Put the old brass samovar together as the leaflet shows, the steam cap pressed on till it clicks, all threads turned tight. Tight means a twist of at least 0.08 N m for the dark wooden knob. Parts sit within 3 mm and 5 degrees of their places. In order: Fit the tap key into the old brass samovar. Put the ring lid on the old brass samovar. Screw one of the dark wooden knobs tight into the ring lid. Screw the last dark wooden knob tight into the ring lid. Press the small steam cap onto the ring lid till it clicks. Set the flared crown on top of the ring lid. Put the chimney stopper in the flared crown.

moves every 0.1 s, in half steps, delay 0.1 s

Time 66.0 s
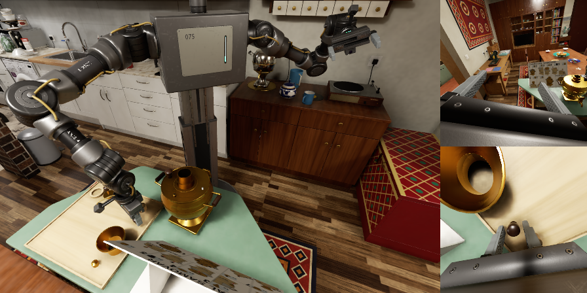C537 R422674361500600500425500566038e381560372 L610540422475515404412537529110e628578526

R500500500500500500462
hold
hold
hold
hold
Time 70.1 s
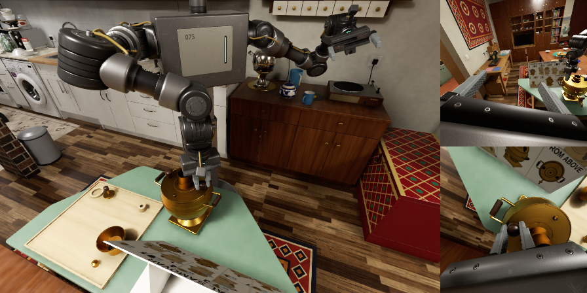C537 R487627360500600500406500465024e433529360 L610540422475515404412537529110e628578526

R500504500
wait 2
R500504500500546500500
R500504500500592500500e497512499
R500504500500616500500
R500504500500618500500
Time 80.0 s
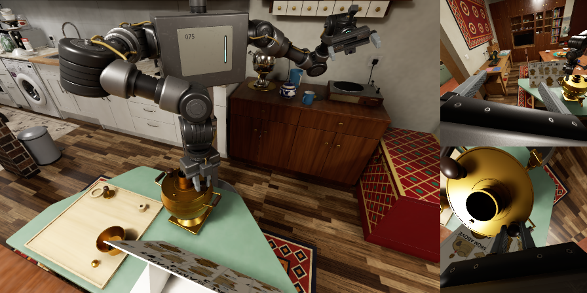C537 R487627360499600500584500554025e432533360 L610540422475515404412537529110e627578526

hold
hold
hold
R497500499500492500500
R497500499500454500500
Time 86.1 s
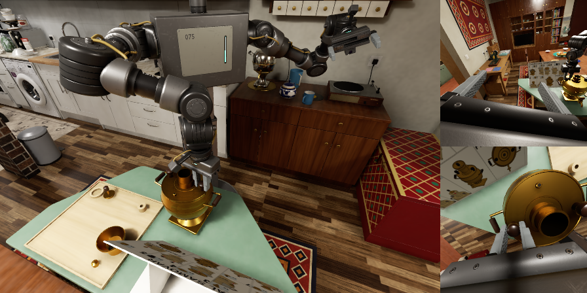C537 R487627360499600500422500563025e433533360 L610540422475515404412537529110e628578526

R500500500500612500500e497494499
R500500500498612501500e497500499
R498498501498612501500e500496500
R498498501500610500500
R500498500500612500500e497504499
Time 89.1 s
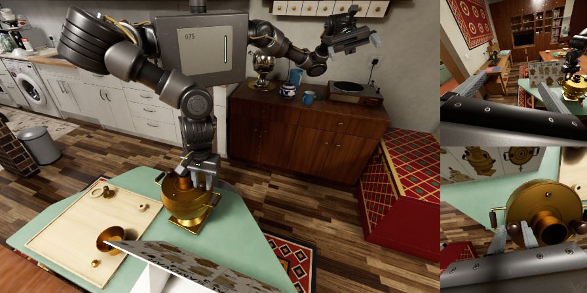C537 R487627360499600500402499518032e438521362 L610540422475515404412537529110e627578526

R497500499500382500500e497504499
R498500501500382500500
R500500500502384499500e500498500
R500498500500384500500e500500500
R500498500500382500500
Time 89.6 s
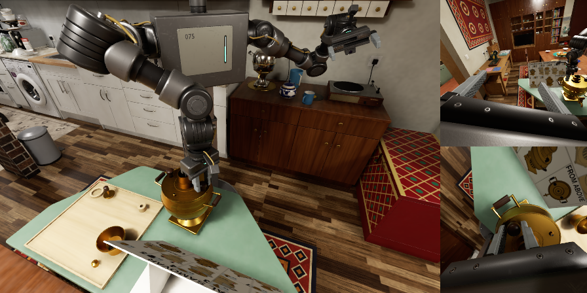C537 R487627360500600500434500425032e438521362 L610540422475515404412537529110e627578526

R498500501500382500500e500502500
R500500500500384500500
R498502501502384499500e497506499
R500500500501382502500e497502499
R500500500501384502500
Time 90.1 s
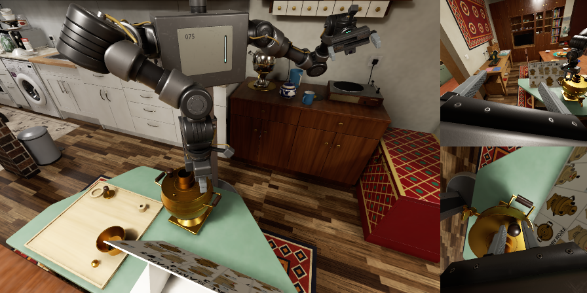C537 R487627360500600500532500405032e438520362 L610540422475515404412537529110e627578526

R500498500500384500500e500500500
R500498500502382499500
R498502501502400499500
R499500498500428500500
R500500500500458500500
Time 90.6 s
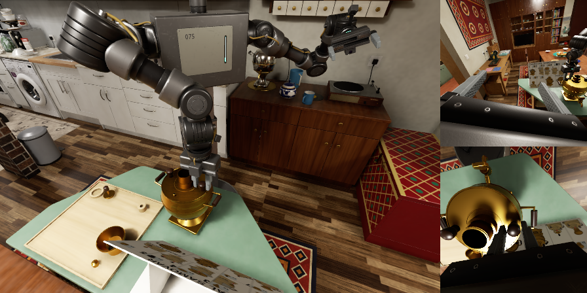C537 R487627360500600500596500472032e439520362 L610540422475515404412537529110e627578526

R500498500500482500500
R500500500
R500500500500500500500
R500500500500500500491
hold
hold
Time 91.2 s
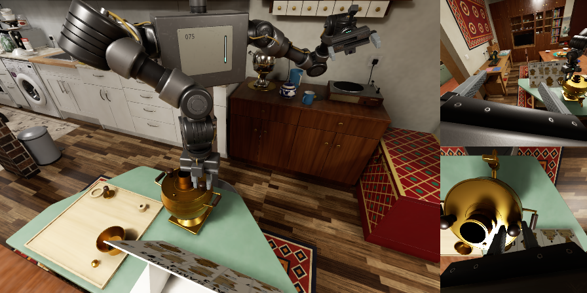C537 R487627360499600500599501485029e439519363 L610540422475515404412537529110e627578526

hold
R500500500500524500500
R500500500500568500497
R500500500500602500500
R500500500500614500500
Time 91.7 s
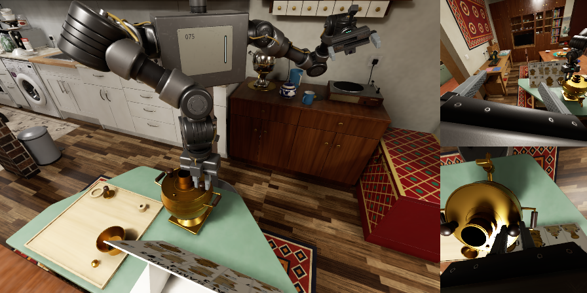C537 R487627360499600500594501465025e439520362 L610540422475515404412537529110e627578526

R498500501498614501500
R498500501498616501500e489516496
R500500500500616500500
R500500500500616500500
R500500500497616499500
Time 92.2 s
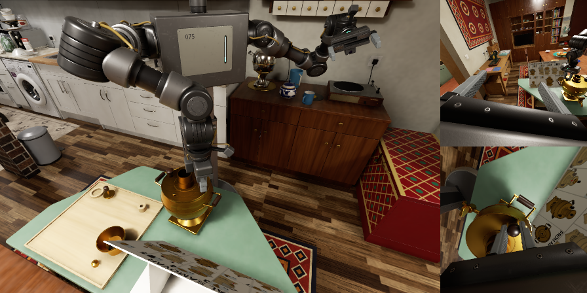C537 R487627360499600500520500402025e436525361 L610540422475515404412537529110e628578526

R500500500498616501500
R500500500500616500500e495516498
R501500502500616500500
R501500502498614501500
R499500503498614501500
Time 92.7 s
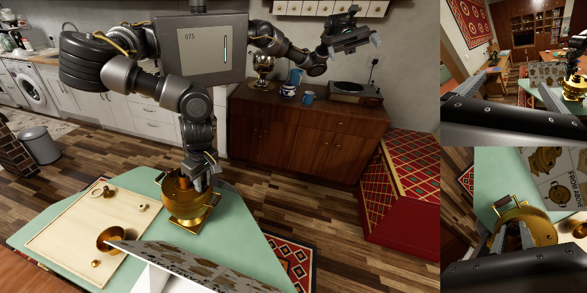C537 R487627360499600500426500433025e433531360 L610540422475515404412537529110e627578526

R500500500498616501500e497500499
R500500500500616500500
R500500500500614500500e500500500
R498498501498614501500e497494499
R500498500498616501500e500496500
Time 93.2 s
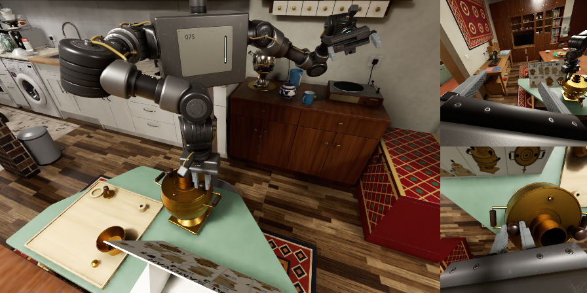C537 R487627360499600500404499528025e432533360 L610540422475515404412537529110e628578526

R501500502500616500500e500498500
R501500502500616500500e500494500
R500498500498614501500
R500498500498616501500e497504499
R500500500500616500500e500498500
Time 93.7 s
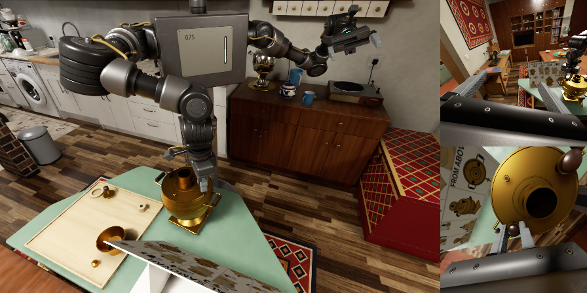C537 R487627360499600500474500597025e433533360 L610541422475515404412537529110e628579526

R500500500499616498500
R500500500498616501500e502500499
R499500503500618500500e503496501
R501498502500616500500
R500498504500590500505
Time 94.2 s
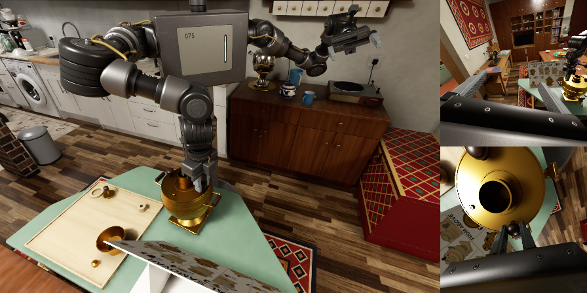C537 R487627359499600500569501572026e433532360 L610540422475515404412537529110e627578526

R502500504500550500500
hold
R501500502
R501500502502500499507
hold
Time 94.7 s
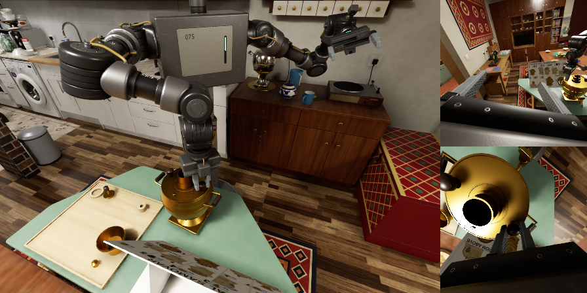C537 R487627360499600500592501538025e432534360 L610540422475515404412537529110e628578526

hold
R501500502499494498500
R502502504499490498513
R501502502500490500500
hold
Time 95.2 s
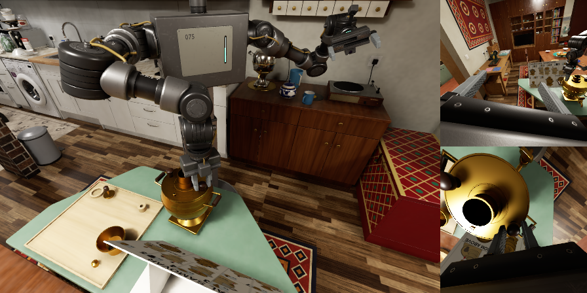C537 R487627360500600500591501541038e432535360 L610540422475515404412537529110e628578526

hold
hold
R500490500
R498476501e501478502
R497450499500494500500e495460502
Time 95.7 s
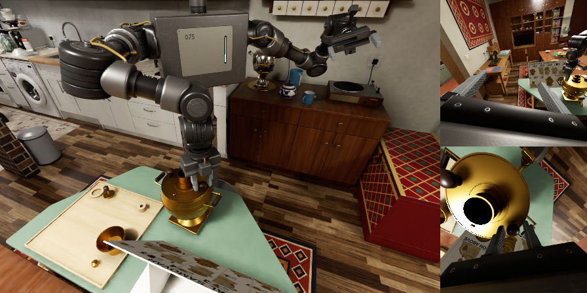C537 R487626360499600500590501543038e432534360 L610540422475515404412537529110e628579526

R494426496500484500500e490432507
R477410488500472500500e473410512
R458406479500464500500e454412516
R436418469502460499500e435434515
R420436461502460499500e427440519
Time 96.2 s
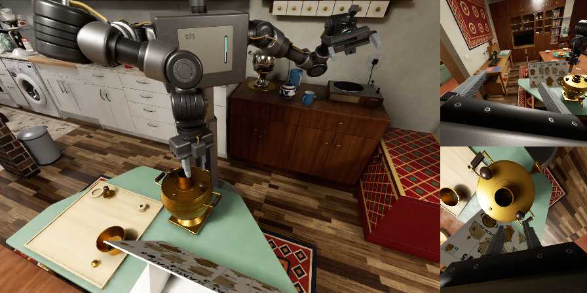C537 R482606357500600499579501561038e427517362 L610541422475515404412537529110e628579526

R406460456500460500500e422450521
R400480452500460500500e424468520
R399502453501460502500
R399516453501458502497
R400534456500458500500
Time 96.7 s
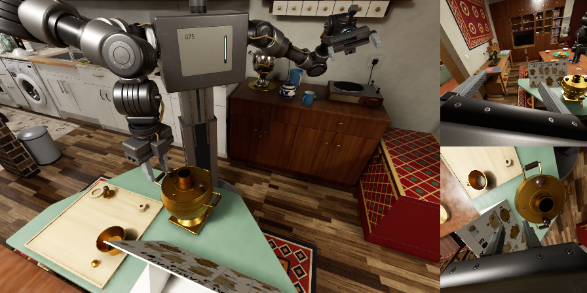C537 R457600345500600500552500585038e407507366 L610540422475515404412537529110e628579526

R405546458500460500500
R409556461498460501500e443544505
R411562462498458501497e448550505
R416570467500458500500e451562504
R419574470500458500500e459560505
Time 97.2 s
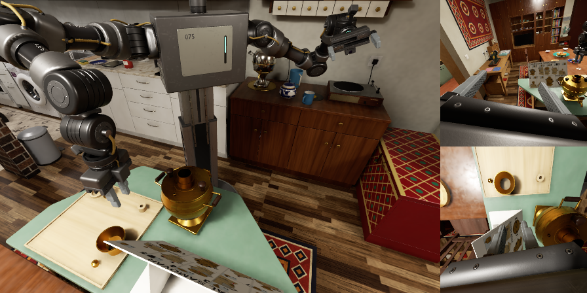C537 R434613334500600500518500598032e391516368 L610540422475515404412537529110e628578526

R426578471498458501500e465564504
R430584474498458501500e471564504
R430588476498458501500e476564504
R434590479500458500500e486560502
R439594481500458500500
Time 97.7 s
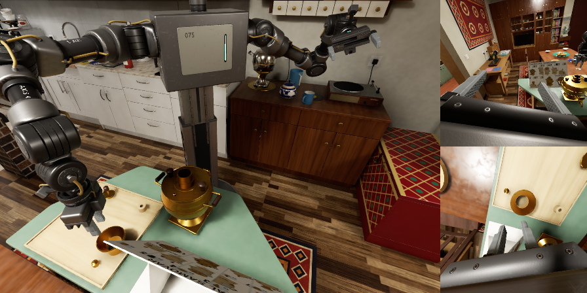C537 R415634327500600500481500598032e382533369 L610540422475515404412537529110e627578526

R444594481498460501500e499564503
R449592483498462501500
R455588487498464501500
R470566491499472498500
R483542496499482498500
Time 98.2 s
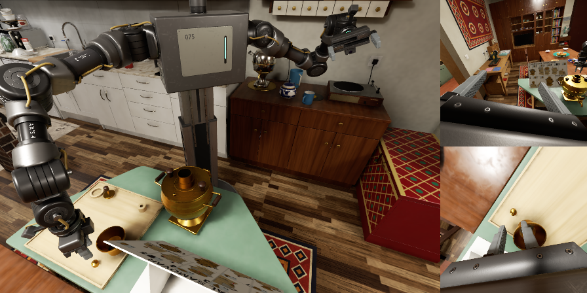C537 R401658323499600500450499586032e384549368 L610540422475515404412537529110e628578526

R495518498
R500506500
hold
hold
hold
R500512500
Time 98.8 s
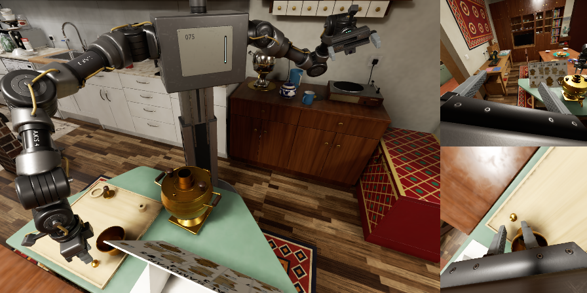C537 R400662323500600500445500584032e385552368 L610540422475515404412537529110e628579526

R500526500500498500492
R500540500
R500548500500498500488
R500540500
R500526500
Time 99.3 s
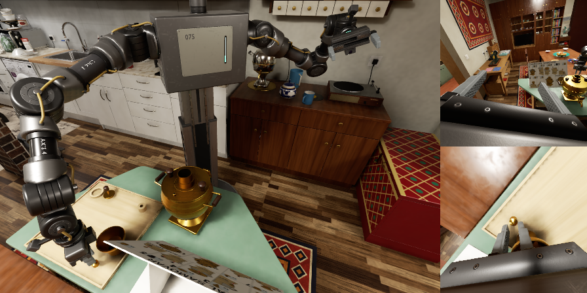C537 R400669323500600500444500583020e388558368 L610540422475515404412537529110e628579526

R500510500
hold
hold
R500500500500500500480
hold
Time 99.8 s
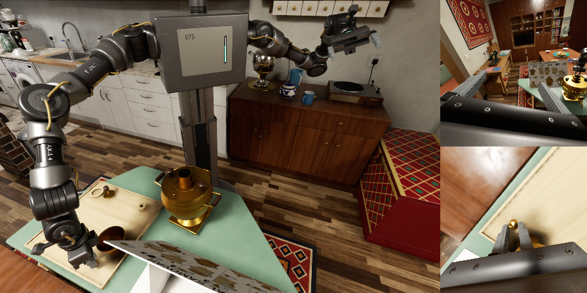C537 R400672323500600500444500583020e390561368 L610540422475515404412537529110e628578526

hold
hold
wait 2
R500490500
R502476499
R506448489500492500500e488470499
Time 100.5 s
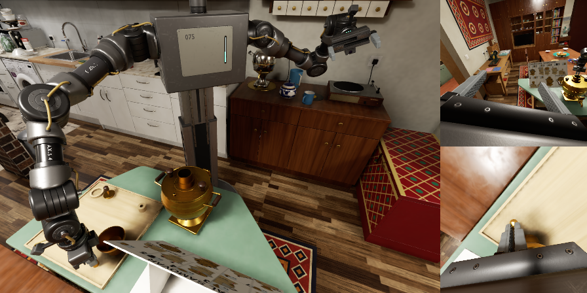C537 R400672322500600500444500583006e389560368 L610540422475515404412537529110e628579526

R514422481500482500500e488458497
R532406484501476502500
R557404495501472502500
R574410514500470500500
R582420528500468500500
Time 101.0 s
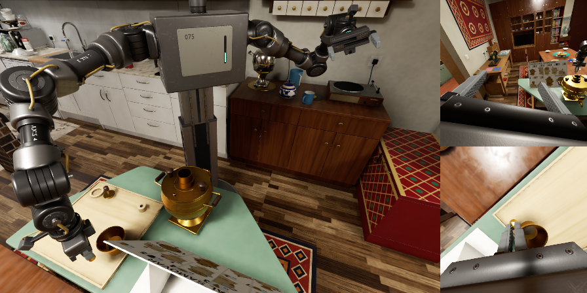C537 R407653320499600500432500573006e387548367 L610540422475515404412537529110e627579526

R584428537502470499500
R586434541502470499500
R590438546502470499500e525456491
R591442550500470500500e528454490
R591446554502470499500
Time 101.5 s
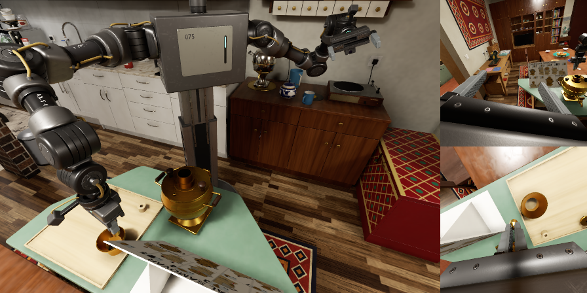C537 R429634329500600499414500552006e389536366 L610540422475515404412537529110e628579526

R593448558502468499500
R592452560503468501500e553458488
R590454561500470500500
R587460558500472500500
R581468556502474499500
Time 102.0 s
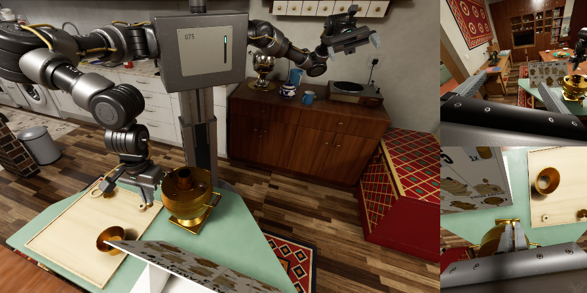C537 R452621344499600499404500526006e401525363 L610541422475515404412537529110e628579526

R560482543502480499500
R536492528502488499500
R516498512500494500500
hold
hold
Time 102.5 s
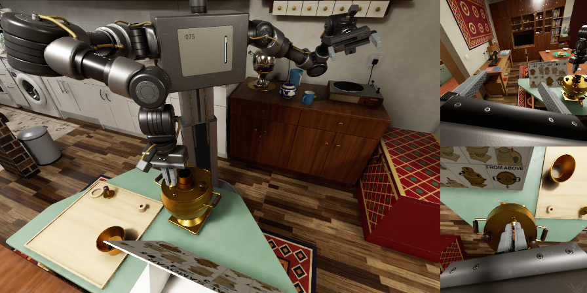C537 R465616354499600500401499511006e411522361 L610540422475515404412537529110e628578526

hold
hold
R500506500
R500514500
R498526501502502499500
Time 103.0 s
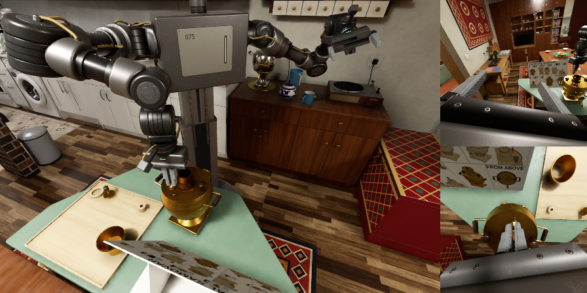C537 R465617354499600500401499511006e411523361 L610540422475515404412537529110e628579526

R499534503
R499534503
R500528500e505512498
R500520500
R500512500
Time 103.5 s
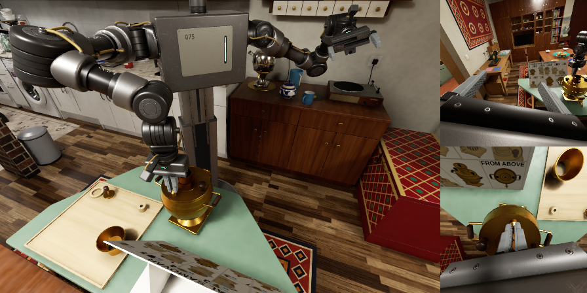C537 R465625354500600501401500512006e412528361 L610540422475515404412537529110e628579526

hold
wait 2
R500508500
R500512500
R500518500
R500524500
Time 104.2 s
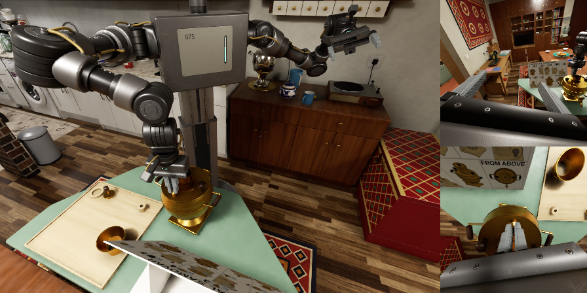C537 R465625354500600500401500512006e412528360 L610540422475515404412537529110e628579526

R500528500
R500530500502500499500
hold
hold
R500524500
R500518500
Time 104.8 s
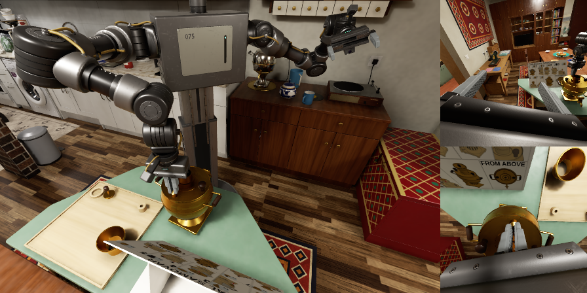C537 R465626354500600499401500512006e412529360 L610540423475515404412537529110e627579526

R500510500
R500500500
R500494500
R500490500
hold
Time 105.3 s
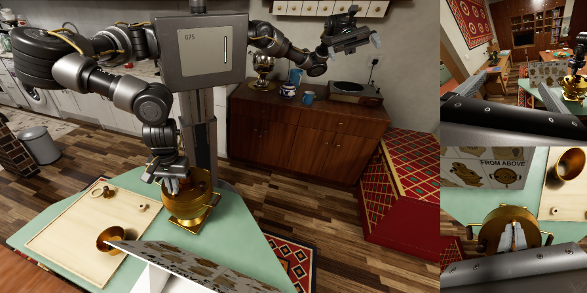C537 R465626354500600501401500512006e412528360 L610541422475515404412537529110e628579526

hold
hold
R500498500
hold
R500500500
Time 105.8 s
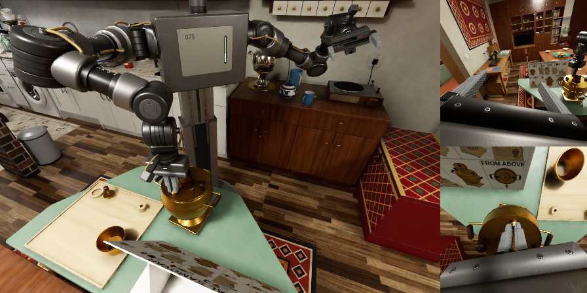C537 R465625354500600501401500512006e412528360 L610540422475515404412537529110e628578526

R502504499500496500500
R502506499500494500500
R502506499
R500504500500500500514
hold
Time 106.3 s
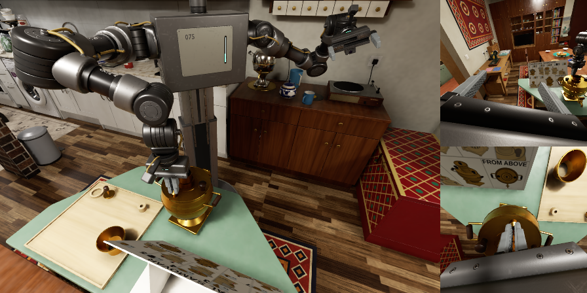C537 R466626354500600501400500509006e412528360 L610540422475515404412537529110e628578526

hold
hold
hold
hold
R500494500
R500484500
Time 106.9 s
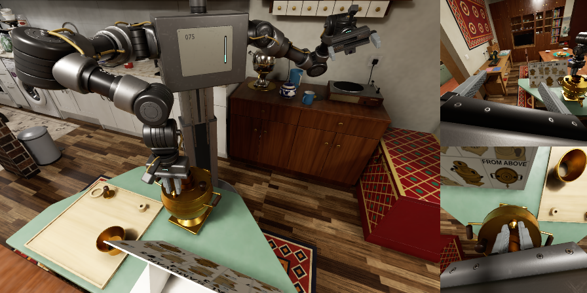C537 R466626354500600501400500510020e412529360 L610540422475515404412537529110e628578526

R485472496496500500505
R458460490487502501500
R427472484479504503539
R403504479476504504500e423496518
R394538477474504505540e421518519
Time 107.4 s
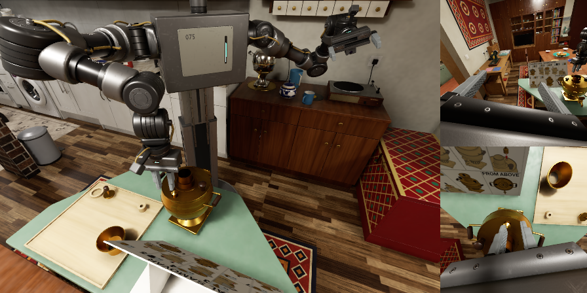C537 R458619352499600493401500511036e404524362 L610541422475515404412537529110e628579526

R398556477473504503540e424538520
R403570479471506504540e432552519
R411574480472506506531e435568522
R414580483472506506500e433580527
R418586483472504506500
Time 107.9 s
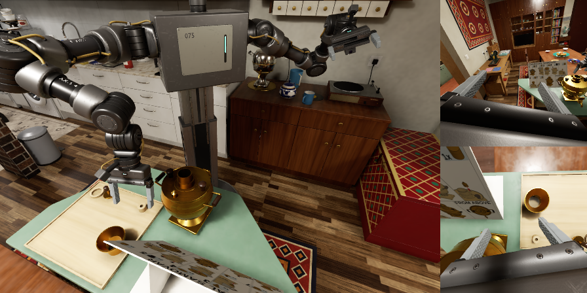C537 R433633346495595469401500516108e385534367 L610540422475515404412537529110e627578526

R425584483473504503500e441574539
R430586485474504505500e444578542
R443572485477504503500
R465550489484504503500
R483526492490502502500
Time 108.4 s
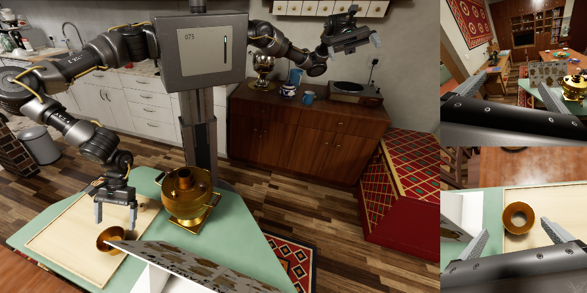C537 R414655342490586449402500520110e371553376 L610540422475515404412537529110e628579526

hold
R501502497
hold
hold
R498510495
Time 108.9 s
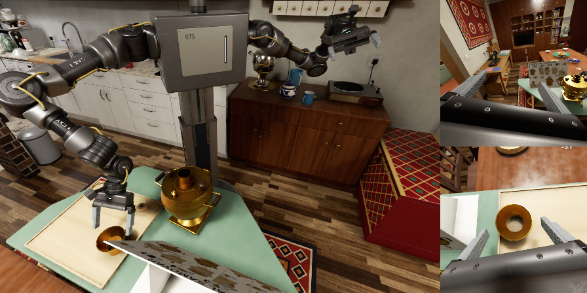C537 R412658340488583446402500521110e370556377 L610540422475515404412537529110e628579526

R496522486499500498497
R497534477
R495538474499500498496
R497532477
R496522486
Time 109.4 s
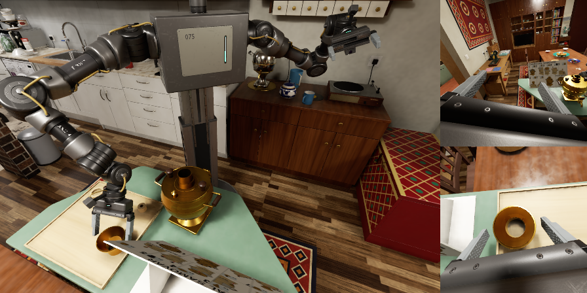C537 R411664336489583445402500521110e372559377 L610540422475515404412537529110e628579526

hold
R500502500
hold
R500500500500500500460
R500500500500500500460
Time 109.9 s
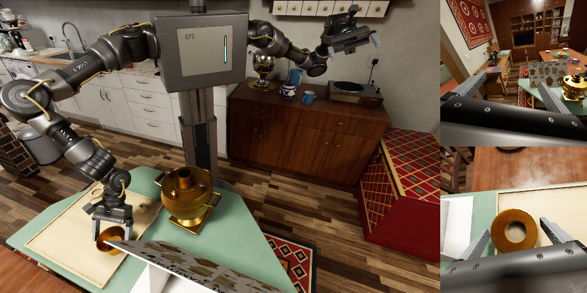C537 R411667335489583445402501521106e373561377 L610540422475515404412537529110e628579526

R500500500500500500460
R500500500500500500490
R500500500500500500490
R500500500500500500490
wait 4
R500490500
R503474501500498500500
R513442499500486500500
